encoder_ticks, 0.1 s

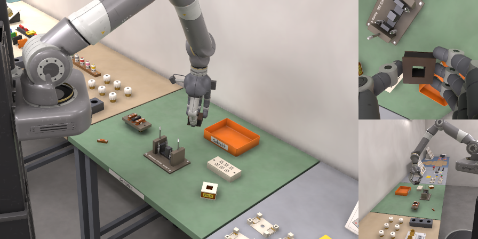R joints -7 52 24 99 -44 42 -25, 567 234 161, -1 -1 -100, 45 89 -1, 47, tips 0 -36 176, 30 33 177, 0 35 178, -30 34 178. Torso joints 964. Base. Camera 62 -1297 1123, 24 82 -52, 97 -25 4
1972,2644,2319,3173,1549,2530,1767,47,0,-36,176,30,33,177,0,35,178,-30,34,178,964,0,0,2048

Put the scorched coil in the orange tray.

2001,2731,2375,3037,1471,2618,1526,32,0,-24,173,30,29,177,0,28,177,-30,28,177,964,0,0,2048
